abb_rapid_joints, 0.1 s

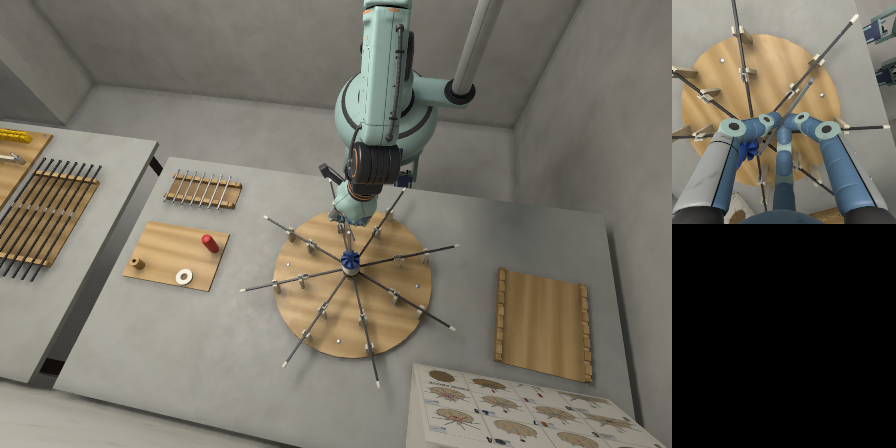R joints -3 10 116 -18 51 -108, 373 -34 161, -8 -23 -97, -56 82 -15, 1, tips 0 -12 146, 6 4 146, -6 4 146. Torso joints 203. Base. Camera 793 63 929, -46 -14 -88, -20 98 -5
MoveAbsJ [-3.4,9.6,115.9,-17.7,51.1,-108.0], vmax, fine, tool0;
g_MoveTo 1.2;
Set_thumb [0.0,-11.9,146.2];
Set_index [6.0,3.9,145.9];
Set_middle [-5.8,3.6,145.9];
Set_torso [202.6];
Set_base [0.0,0.0,0.0];

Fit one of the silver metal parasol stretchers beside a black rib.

MoveAbsJ [-12.0,16.2,107.3,-20.7,58.5,-111.2], vmax, fine, tool0;
g_MoveTo 0.0;
Set_thumb [0.0,-3.7,142.0];
Set_index [-4.3,-2.3,139.8];
Set_middle [4.1,-2.1,139.3];
Set_base [0.0,-0.1,0.0];
